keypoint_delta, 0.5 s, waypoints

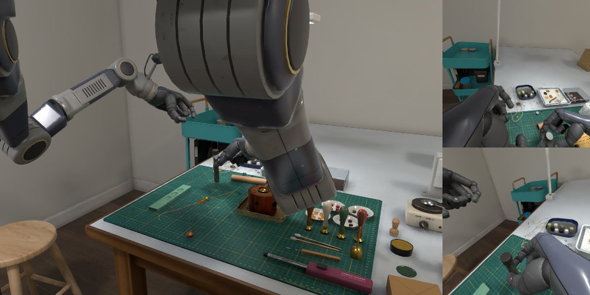R -9 318 904, -75 65 12, 14 -1 99, 4, tips 15 33 124, 16 59 125, 7 45 63, -10 42 56, -22 42 51. L -92 202 953, 62 75 -23, -35 0 -94, 32, tips 16 -15 108, 15 -79 109, 7 -44 74, -10 -40 66, -22 -39 60. Camera 401, 0 29 96, 100 0 0

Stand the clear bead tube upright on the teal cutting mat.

R504516501496493506495494497t501511497i502488496m500500500r500500500l501499501 L500499500501501504497501496t500500500i500501500m500500500r500500500l500500500
